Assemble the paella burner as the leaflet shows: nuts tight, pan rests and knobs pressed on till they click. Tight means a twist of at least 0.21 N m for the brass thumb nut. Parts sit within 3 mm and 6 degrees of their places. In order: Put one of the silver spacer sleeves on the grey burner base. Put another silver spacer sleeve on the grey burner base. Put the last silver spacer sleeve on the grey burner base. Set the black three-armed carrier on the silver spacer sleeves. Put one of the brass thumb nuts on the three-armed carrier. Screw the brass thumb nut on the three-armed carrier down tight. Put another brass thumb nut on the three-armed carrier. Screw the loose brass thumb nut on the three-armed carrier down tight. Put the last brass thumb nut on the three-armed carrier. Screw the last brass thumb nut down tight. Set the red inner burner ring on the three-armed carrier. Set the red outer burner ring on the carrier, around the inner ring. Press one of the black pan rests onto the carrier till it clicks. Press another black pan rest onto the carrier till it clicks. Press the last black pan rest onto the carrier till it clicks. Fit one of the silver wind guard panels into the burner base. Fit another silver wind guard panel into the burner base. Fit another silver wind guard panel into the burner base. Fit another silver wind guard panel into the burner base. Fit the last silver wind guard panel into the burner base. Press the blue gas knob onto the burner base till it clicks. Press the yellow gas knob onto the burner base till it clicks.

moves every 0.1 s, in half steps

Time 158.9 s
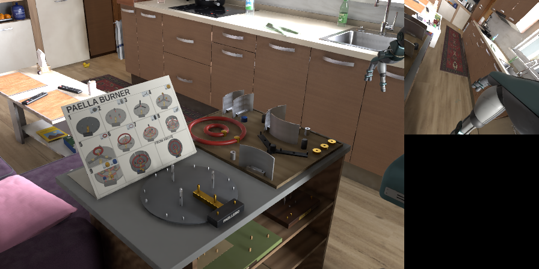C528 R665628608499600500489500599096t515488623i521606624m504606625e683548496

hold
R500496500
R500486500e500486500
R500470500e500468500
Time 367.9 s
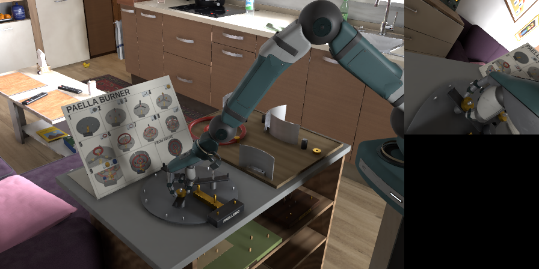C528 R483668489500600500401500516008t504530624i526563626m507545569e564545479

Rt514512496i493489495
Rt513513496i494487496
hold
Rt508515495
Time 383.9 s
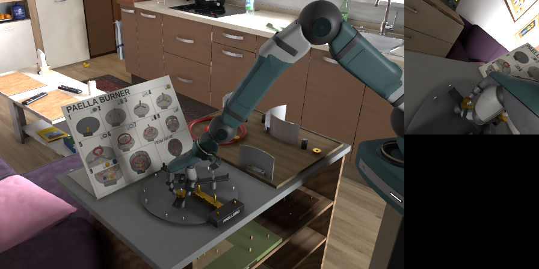C528 R483668489500600500401500516013t515527624i516566625m507545569e564545479

Rt502495500i498504500
Rt500495499i499504499
Rt494498499i505502499
Rt487502500i513498500
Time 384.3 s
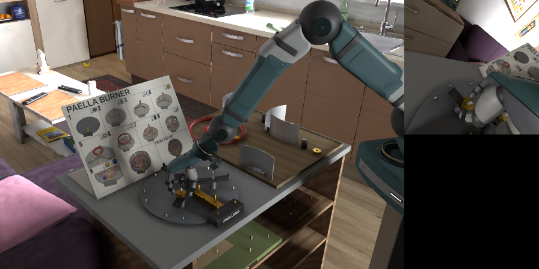C528 R483668489500600500401500516019t516523624i515570625m507545569e564545479

Rt483507500i517494500
Rt487509500i513492500
Rt496510499i504491499
Rt506512499i496488498
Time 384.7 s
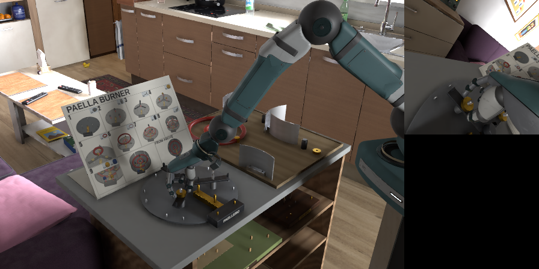C528 R483668489500600500401500516007t498531624i533562625m507545569e564545479

Rt510514499i492486497
Rt511508500i493490497
Rt511508500
Rt512508499i493491496
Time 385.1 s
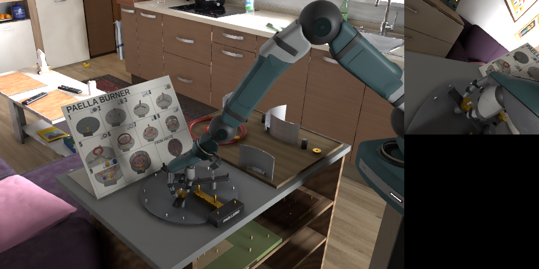C528 R483668489500600500401500516004t501533624i529560625m507545569e564545479

Rt513509498i493490496
Rt513509496i492490495
Rt514511496i493489495
Rt513512495i493488495
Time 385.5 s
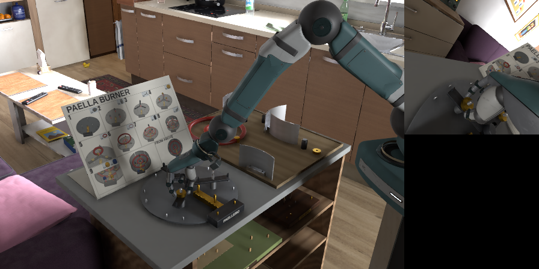C528 R483668489500600500401500516010t506529624i523564626m507545569e564545479

Rt512514496i495487496
hold
Rt504500500i498501500
Rt502497500i498503500
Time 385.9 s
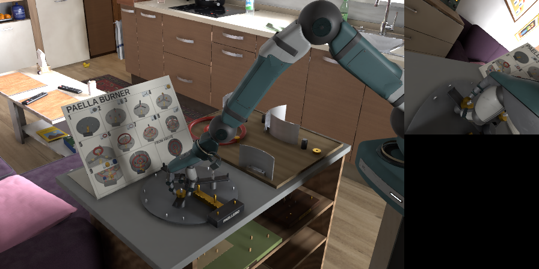C528 R483668489500600500401500516014t515527624i515567625m507545569e564545479

Rt502496500i499504500
Rt497497500i503503500
Rt489500500i510500500
Rt483505500i515495500
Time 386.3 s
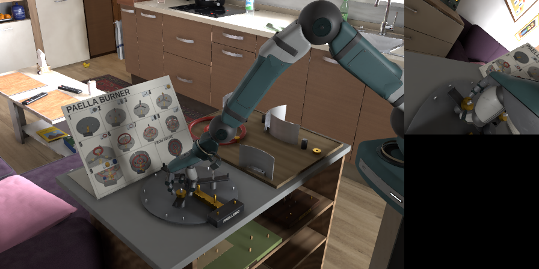C528 R483668489500600500401500516020t512523624i519570626m507545569e564545479

Rt484508500i515492500
Rt492509499i508491499
Rt502511499i499489498
Rt510514498i493487496
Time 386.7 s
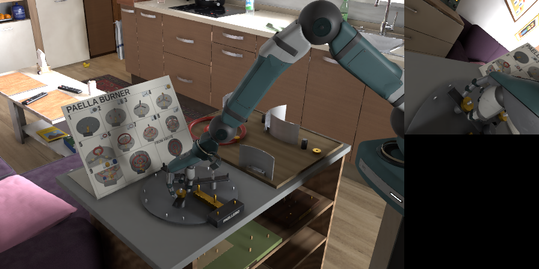C528 R483668489500600500401500516005t499533624i532560625m507545569e564545479

Rt511513498i492487496
Rt511506500i493490497
Rt512506499
Rt512507498i492491496
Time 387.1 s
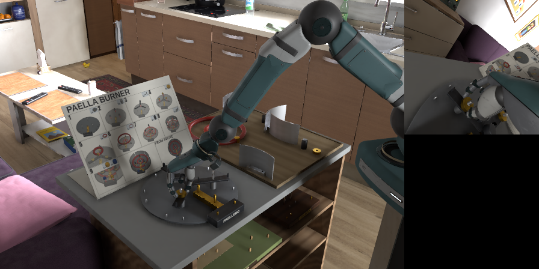C528 R483668489500600500401500516004t502533624i529560625m507545569e564545479

Rt513508497i492490495
Rt513510496i492490495
Rt513512496i493488495
Rt512513496i494487496
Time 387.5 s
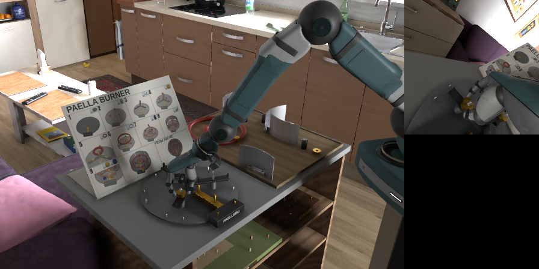C528 R483668489500600500401500516012t509528624i521565625m507545569e564545479

Rt511514496
Ri499486496
Rt503498500i499502500
Rt501495500i499505500
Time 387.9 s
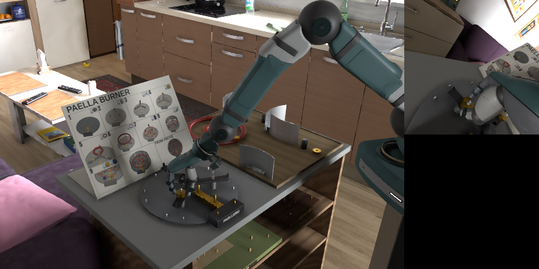C528 R483668489500600500401500516013t516527624i515566625m507545569e564545479

Rt499495500i501504500
Rt492498500i507502500
Rt485503500i514497500
Rt483508500i516493500
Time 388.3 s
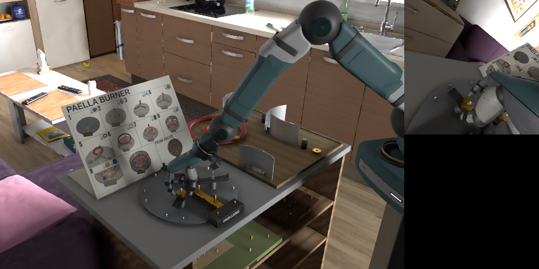C528 R483668489500600500401500516019t509523624i522570626m507545569e564545479

R500500500t488509499i511491499
Rt498510499i502490499
Rt507512499i495488497
Rt511514498i492487496
